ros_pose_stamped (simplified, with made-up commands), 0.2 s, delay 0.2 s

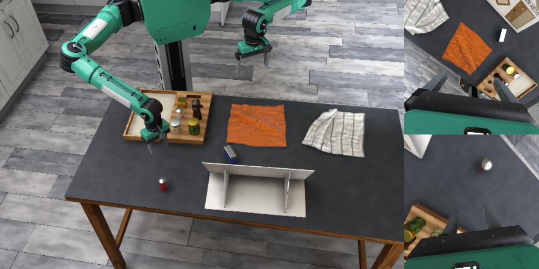R 669 -277 124, 5 -1 -100, 32 -95 3, 55. L 602 167 354, 0 0 -100, 0 -100 0, 110. Base. Camera 1762 -394 1363, -65 18 -74, 33 94 -6
right_pose: {position: {x: 0.6687, y: -0.2775, z: 0.1237}, orientation: {x: 0.987, y: 0.161, z: 0.022, w: 0.010}}
right_gripper: {position: 0.0553}
left_pose: {position: {x: 0.6020, y: 0.1670, z: 0.3541}, orientation: {x: -1.000, y: 0.000, z: 0.001, w: 0.001}}
left_gripper: {position: 0.1100}
base: {forward: 0.0000, left: 0.0000, turn_left: 0.000}

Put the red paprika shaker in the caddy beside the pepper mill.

right_pose: {position: {x: 0.7615, y: -0.2984, z: 0.1110}, orientation: {x: 0.964, y: 0.264, z: 0.003, w: 0.007}}
left_pose: {position: {x: 0.6018, y: 0.1667, z: 0.3545}, orientation: {x: -1.000, y: 0.000, z: 0.001, w: 0.000}}
base: {forward: 0.0001, left: 0.0000, turn_left: 0.000}
